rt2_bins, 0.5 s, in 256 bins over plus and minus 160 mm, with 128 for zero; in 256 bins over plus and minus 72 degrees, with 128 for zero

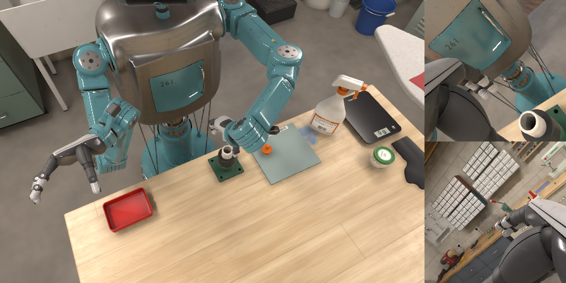R 495 -388 389, 94 -33 2, -33 -94 4, 96, tips 15 -12 123, 21 106 124, 4 106 125. L 435 25 183, -1 1 -100, 100 8 0, 86, tips 15 4 125, 21 -97 126, 4 -97 125. Base. Camera 834 -241 963, -46 25 -85, 47 88 1

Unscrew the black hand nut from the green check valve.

0 128 128 128 128 128 128 0 128 128 128 128 128 128 128 128 128 128 127 123 127 128 123 26 128 128 128 128 128 128 128 128 128 128 128 128
